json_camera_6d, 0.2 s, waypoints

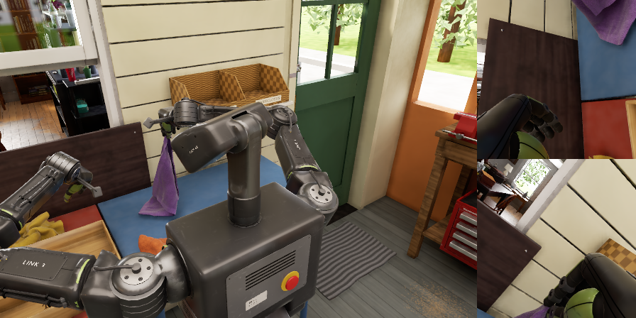R -246 -87 1108, -20 59 78, -45 -76 46, 0, tips 12 38 125, 22 48 125, 3 51 126, -12 47 122, -28 49 109. L -523 112 1033, -55 66 51, -25 45 -86, 38, tips 15 -20 124, 21 -73 125, 4 -73 125, -12 -74 122, -28 -76 109. Base. Camera 1536, -2 -89 -46
{"right": {"position": [-0.246, -0.087, 1.108], "rotation": [-0.870, 0.261, -0.418, -0.452, -0.762, 0.464], "gripper": 0.000, "thumb": [0.012, 0.038, 0.125], "index": [0.022, 0.048, 0.125], "middle": [0.003, 0.051, 0.126], "ring": [-0.012, 0.047, 0.122], "little": [-0.028, 0.049, 0.109]}, "left": {"position": [-0.523, 0.112, 1.033], "rotation": [0.798, 0.597, 0.086, -0.246, 0.453, -0.857], "gripper": 0.038, "thumb": [0.015, -0.020, 0.124], "index": [0.021, -0.073, 0.125], "middle": [0.004, -0.073, 0.125], "ring": [-0.012, -0.074, 0.122], "little": [-0.028, -0.076, 0.109]}, "base": [0.000, 0.000, 0.000]}

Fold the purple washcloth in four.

{"right": {"position": [-0.240, -0.114, 1.097], "rotation": [-0.887, 0.259, -0.383, -0.421, -0.795, 0.438], "gripper": 0.000, "thumb": [0.019, 0.074, 0.108], "index": [0.019, 0.030, 0.117], "middle": [0.005, 0.041, 0.121], "ring": [-0.012, 0.047, 0.122], "little": [-0.028, 0.049, 0.109]}, "left": {"position": [-0.523, 0.112, 1.033], "rotation": [0.798, 0.596, 0.086, -0.246, 0.453, -0.857], "gripper": 0.038, "thumb": [0.015, -0.020, 0.124], "index": [0.021, -0.073, 0.125], "middle": [0.004, -0.073, 0.125], "ring": [-0.012, -0.074, 0.122], "little": [-0.028, -0.076, 0.109]}, "base": [0.000, 0.000, 0.000]}
